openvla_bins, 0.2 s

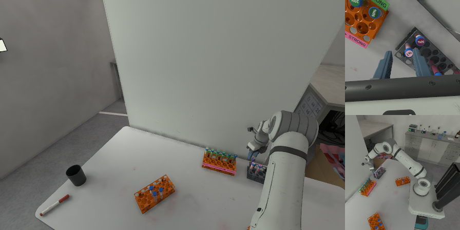R 486 250 900, -1 80 60, 93 -21 29, 36. Base. Camera 872, 0 -82 -57

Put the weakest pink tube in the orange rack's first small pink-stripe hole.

137 140 129 126 130 128 84 128 128 128
